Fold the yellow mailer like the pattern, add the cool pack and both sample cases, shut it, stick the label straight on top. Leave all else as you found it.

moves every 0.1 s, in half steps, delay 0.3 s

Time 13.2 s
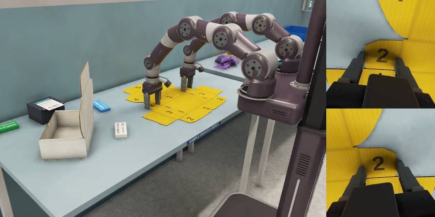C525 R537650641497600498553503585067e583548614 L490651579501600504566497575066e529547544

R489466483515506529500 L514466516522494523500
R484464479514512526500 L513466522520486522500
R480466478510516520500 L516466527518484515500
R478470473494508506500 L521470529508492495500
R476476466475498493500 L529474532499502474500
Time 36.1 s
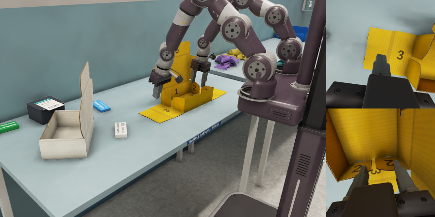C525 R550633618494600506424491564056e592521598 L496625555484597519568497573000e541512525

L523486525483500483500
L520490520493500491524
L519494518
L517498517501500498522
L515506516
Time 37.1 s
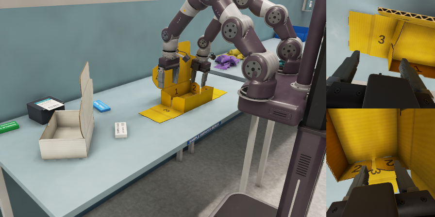C525 R550633618494600506424491564056e592521597 L509618568499600499568502573088e546513535

L507552522525500479500
L503552516525500477500
L498536510518500485500
L499514504508500495500
hold
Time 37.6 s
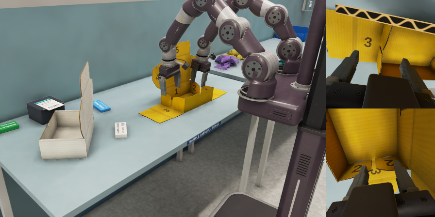C525 R550633618494600506424491564056e592521597 L512629574514598515566480572091e538522537

hold
hold
hold
hold
hold
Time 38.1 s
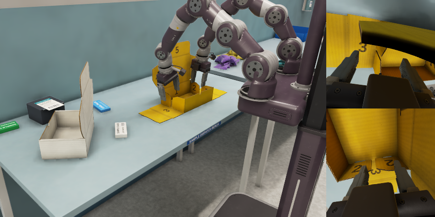C525 R550633618494600506424491564056e591521598 L512632575518596520565472570091e536523536

L499500502
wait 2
L523498525500502500471
L541498545499502502469
L537500539495498513500
L519500519493496525500
L506502506491498526500
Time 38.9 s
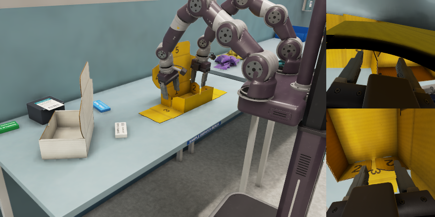C525 R550633618494600506424491564056e592521598 L516632579518596520566473570060e538523539

L499506502489498524500
L497508501487500523500
L497508503490500522495
L492518504503498522500
L486528503516498521496
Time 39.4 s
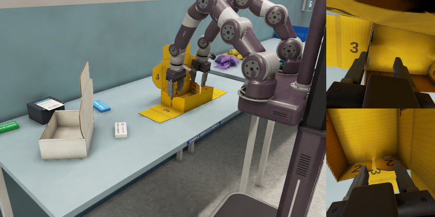C525 R550633618494600506424491564056e591521597 L518634582496599512568494573060e547520544

L484530503517498517500
L487534502513500511500
L489538507512500507500
L494542506511500504500
L494538504512498507497
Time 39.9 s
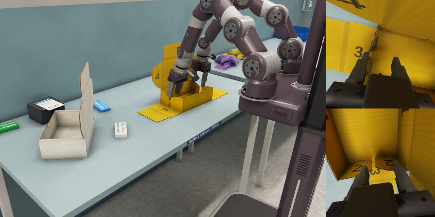C525 R550633618493600506424491564054e591521598 L514635582478595520568500573051e548520545

L491526501515498512500
L487524502516500514497
L485524499505500515500
L484512498492498516500e523536489
L486504497483498517500
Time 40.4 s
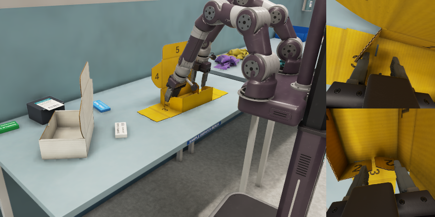C525 R550633618493600506424491564057e592521597 L511643584470590531568498573045e554534536

L487500500481500519479
L487500495
L486498491500500500476
L490498492510500491500
L497498501516500485500
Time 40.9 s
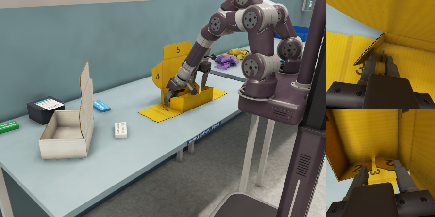C525 R550633618494600506424491564057e591520598 L508645583458588521568515572024e559541536

L501498504513500488500
L499500502506500494500
L499500502
hold
hold
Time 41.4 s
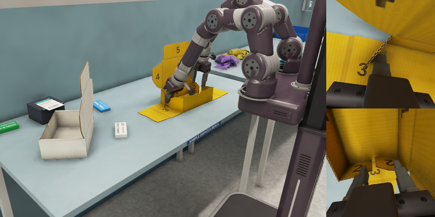C525 R550633618494600506424491564057e591520598 L507645582465589530568502573000e554537535

hold
hold
L499502502
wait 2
L507498517503504499500
L513496530501508496500
L513490522496506492500
L512486507491502490500
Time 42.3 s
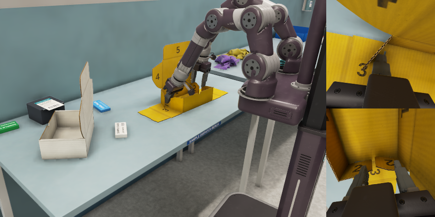C525 R550633618494600506424491564057e591520598 L507645582466589530568501573000e554537535

L511482500489500490500
L512482496489500490500
L508480495489500490500
L507480492489500490500
L508480490489500490500
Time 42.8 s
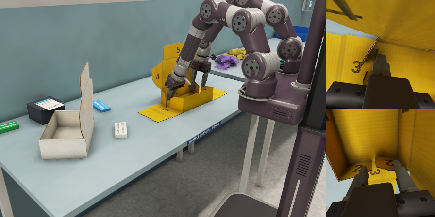C525 R550633618494600506424491564057e591520598 L511641585473593526571500571000e549529543

L508478495489500490500
L510478497491502490500
L509474493489500490500
L509460486483500483500
L509452480478500479540
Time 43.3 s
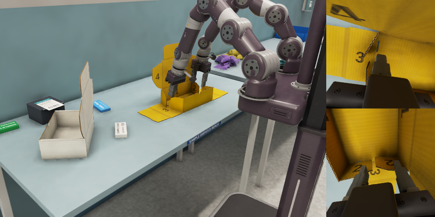C525 R550633618494600506424491564057e591520598 L513636583483597516571501570000e547521546

L504456476480500480540
L499468480484500486540
L497484490490500492533
L499496497
hold
